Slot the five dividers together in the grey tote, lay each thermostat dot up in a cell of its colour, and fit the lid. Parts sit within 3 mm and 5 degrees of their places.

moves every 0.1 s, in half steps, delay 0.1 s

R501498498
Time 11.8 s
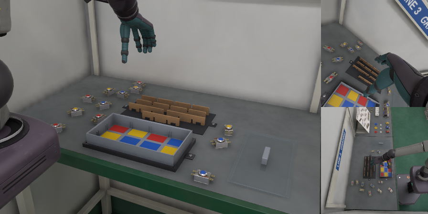C526 R481566483500600500536500593096t515488623i521606624m504606625r487607622l472604602e440468389

hold
Ri501500500r500489501l500498501
R499500497i502500500m501500500r500458494l502476507
Ri502500500m502500500r502437467l506446496
Rm502500500r503450448l507440468
Rl505463455
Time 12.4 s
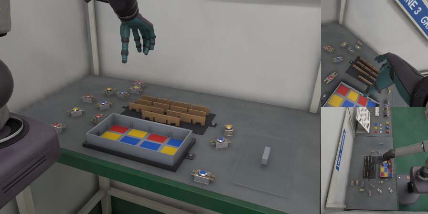C526 R481566483500600500536500593096t515488623i523605624m505606625r488561613l474576609e440468389

Rr501497480l501490465
Rl500500486
Rt500501500i500499500m500499500r500501495l500501494
R504502501t500512501i500485501m500488500
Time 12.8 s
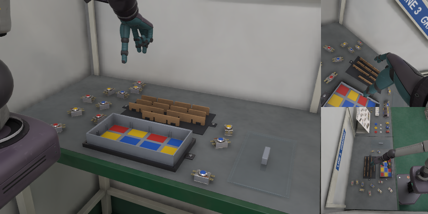C526 R481566483500600500536500593096t515488623i523606624m506606625r490539570l478539563e440468389

R511510506
R522520511t500514501i501487500m500488500
R530530518t500512500i501489500m500488500
R537536522500502500500t500513500i500488500m500488500
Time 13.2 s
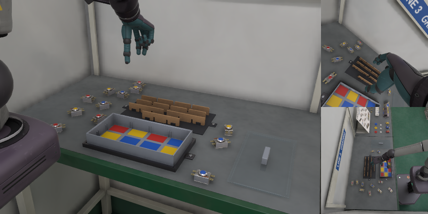C526 R482568484500600500536500593077t515501624i523590625m506594625r490540566l478539560e443469390

R538540525t500512500i500488500m500488500
R538540525t500511500i500488500m500488500
R539540523t500510500i500488500m500488500
R539540523501502498500t500509500i500488500m500488500
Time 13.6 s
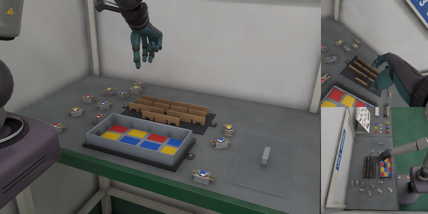C526 R488574488500600500537501593046t515516625i524575625m506578625r490540566l479539560e451472395

R539540523t500510500i500495500m500488500
R539540523t500510500i500494500m500494500
R539540523502502501500t500504500m500495500
R539540523t500504500
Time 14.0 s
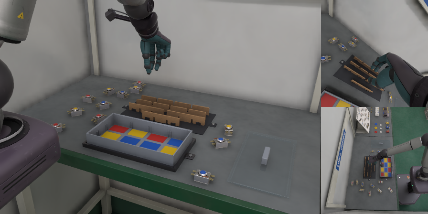C526 R495581492500600500537500593022t515528625i524564626m506564626r490540566l479539560e458476401

R539542523500502500500t500504499i499498499m500497499
R537542522500502500500t501512496i499494498m500494497r500500497l500500498
R539542523t500501500i500501500m500499500r499500500l501500500
R537540522m500501501r500500501
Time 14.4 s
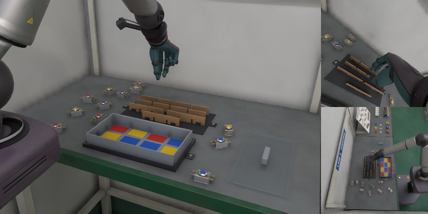C526 R501587496500600500538500592010t515534623i523559625m506560624r490540565l478539559e465481406

R537542522501502498500l500500501
R537542522i500501500
R535544524
R535544522500502500500
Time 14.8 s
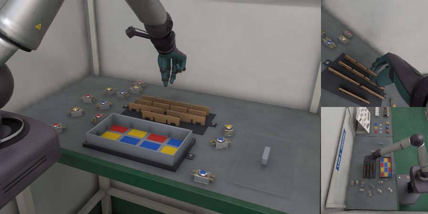C526 R507594500500600500539500592014t515532624i524562625m506561625r490540566l479539560e471487411

R535544522
R534544519
R532546518501502498500
R526544517
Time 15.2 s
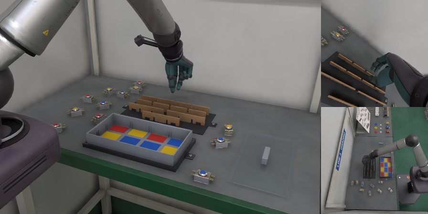C526 R513602504500600499540501592014t515532624i523561625m506561625r490540566l478539560e476494416

R519540512
R511528506502502501500
R506516502
hold
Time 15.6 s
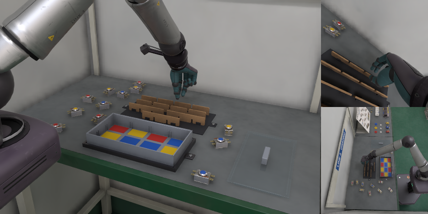C526 R517609506500600500541500591014t515532624i523562625m506561625r490540566l478539560e480500420

hold
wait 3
R497498497
hold
R497496497
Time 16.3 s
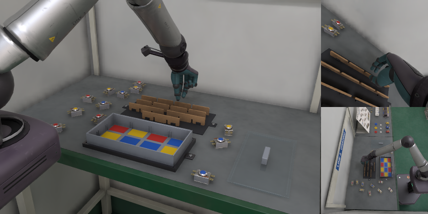C526 R517610506500600500541500591014t515532624i523562625m506561625r490540566l478539560e480500420

hold
hold
hold
R500512500
R499524502
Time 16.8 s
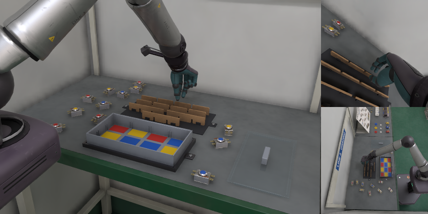C526 R517609506500600500541500591014t515532624i523561625m506561625r490540566l478539560e480500420

R499536502
R500538500
R499530497
R499518497
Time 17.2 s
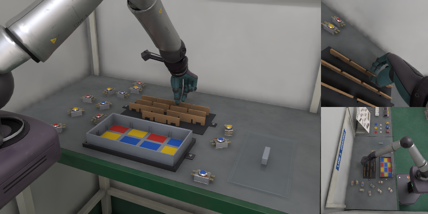C526 R517614507500600500541500591014t515532624i523561625m506561625r490540566l478539560e481502421

R499508497
hold
hold
Rt500505500i500496500m500495500
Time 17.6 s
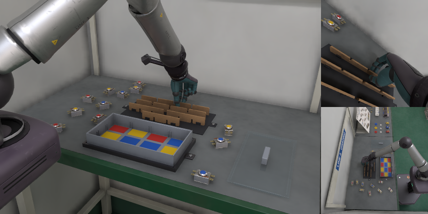C526 R517617506500600500541500591014t515532624i523561625m506561625r490540566l478539560e482504422

hold
R498498499t500505500i500496500m500495500
Rt500505500i500496500m500495500
Rt500505500i500496500m500495500
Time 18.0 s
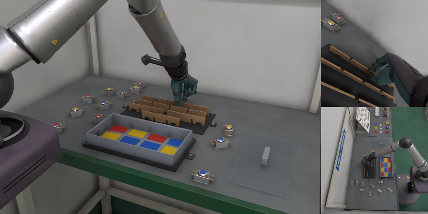C526 R517617506500600500541500591004t515537625i524557625m506556625r490540566l478539560e482504422

Rt500500499i500496500m500499500
Rt500500499i500495500m500500499
Rt500506499i500499500m500497499
Rt501511498i499499499m500495498r500500497l501500498
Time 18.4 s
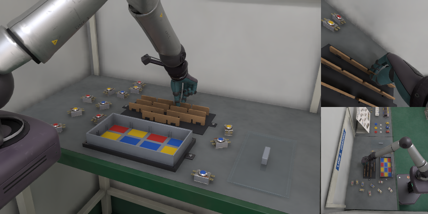C526 R517617507500600500541500591002t515537624i524553626m506554626r490540566l478539560e482504422

hold
R499498497t500508498r500500497l501500497
R498488499i500497499r500500497
R498474499r500500497l500500498
